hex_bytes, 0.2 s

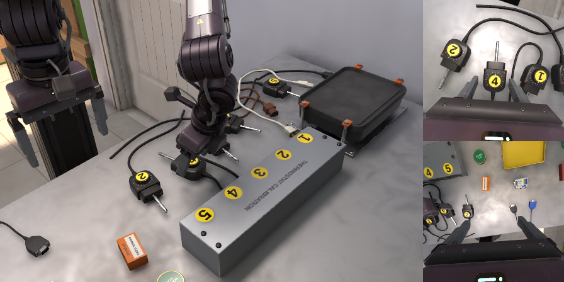R -246 416 532, 0 100 0, -77 0 -64, 110. L -63 603 695, -29 94 19, 55 0 83, 68. Camera 645, -2 62 78, 100 4 0

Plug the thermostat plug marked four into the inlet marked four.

8008008008008008000007C37FF89980080080060C
